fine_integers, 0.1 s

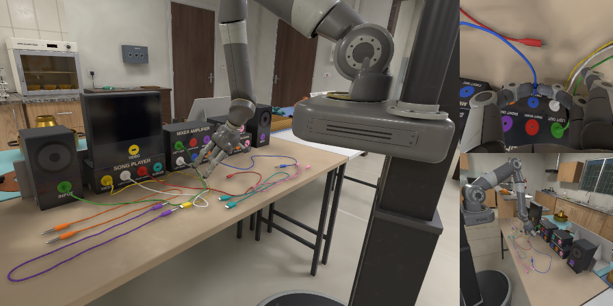R 534 -114 61, 45 -10 -89, 10 99 -7, 6, tips 0 -18 158, 30 94 177, 0 11 161, -30 94 176. Base. Camera -7 718 437, 47 -82 -32, -86 -51 4
53405,-11379,6085,1118,26657,-1201,560,0,-1762,15818,3035,9400,17660,0,1129,16125,-3034,9447,17624,0,0,0

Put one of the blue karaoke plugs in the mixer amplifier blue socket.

55560,-10467,4886,2364,26561,-2666,0,0,454,14250,3034,9396,17664,0,-2465,13222,-3034,9444,17627,10,0,0
